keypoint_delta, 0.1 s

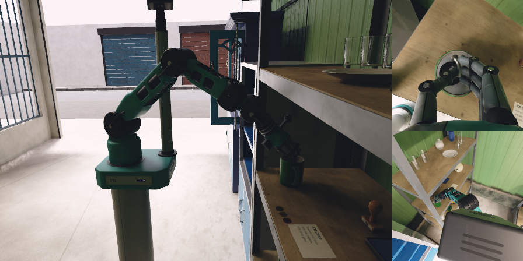R 324 353 907, 64 76 5, 39 -27 -88, 1, tips 0 -6 119, 19 9 123, 0 10 123, -19 9 123. Camera 458, -1 27 96, 100 2 0

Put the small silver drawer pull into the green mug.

R500500500498501505501499497t500499500i500501500m500501500r500501500
